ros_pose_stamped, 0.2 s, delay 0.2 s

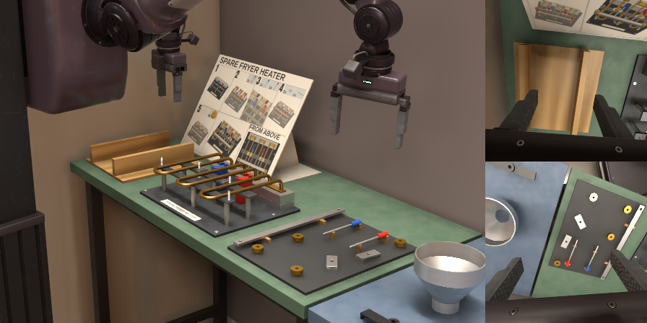R 349 -522 301, 5 8 -99, -25 97 7, 110. L 585 284 192, 0 0 -100, -17 -99 0, 70. Base. Camera -755 -1248 702, 69 65 -33, 68 -73 0
right_pose: {position: {x: 0.3488, y: -0.5216, z: 0.3013}, orientation: {x: -0.122, y: 0.991, z: 0.039, w: 0.032}}
right_gripper: {position: 0.1100}
left_pose: {position: {x: 0.5846, y: 0.2838, z: 0.1921}, orientation: {x: -0.996, y: 0.085, z: 0.001, w: 0.000}}
left_gripper: {position: 0.0695}
base: {forward: 0.0000, left: 0.0000, turn_left: 0.000}

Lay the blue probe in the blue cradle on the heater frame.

right_pose: {position: {x: 0.3538, y: -0.5195, z: 0.2454}, orientation: {x: -0.299, y: 0.949, z: 0.072, w: 0.066}}
left_pose: {position: {x: 0.5848, y: 0.2839, z: 0.1923}, orientation: {x: -0.996, y: 0.085, z: 0.001, w: 0.000}}
base: {forward: 0.0000, left: -0.0002, turn_left: 0.000}
